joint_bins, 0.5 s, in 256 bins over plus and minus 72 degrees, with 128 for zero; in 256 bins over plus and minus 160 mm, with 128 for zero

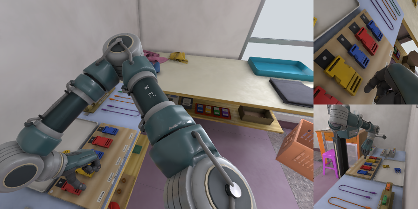R joints 110 36 -117 124 98 -100 155, 369 -138 47, -28 10 -96, 20 -97 -16, 30, tips 14 16 124, 15 76 125, 7 45 69, -10 41 61, -21 39 55. Torso joints 579. Camera 93 -77 509, 36 -67 -65, -88 -47 0

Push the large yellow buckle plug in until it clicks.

125 126 129 120 126 130 123 78 128 128 128 128 128 128 128 128 129 128 128 130 128 128 130 128
